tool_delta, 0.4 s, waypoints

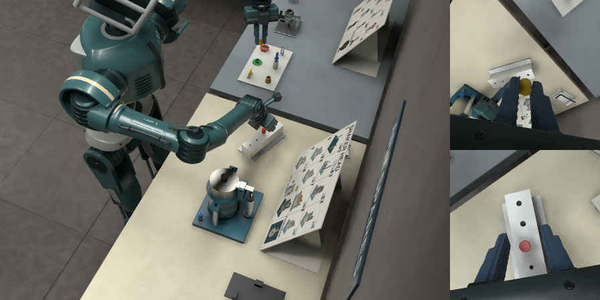R 195 1326 1133, 35 86 37, 71 1 -70, 40. L 162 1128 1350, 6 96 -26, 98 0 20, 15. Base. Camera 2294, 3 79 61, 100 -3 0

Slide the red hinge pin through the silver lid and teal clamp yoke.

R478496521499498500500 L500500500500500500485
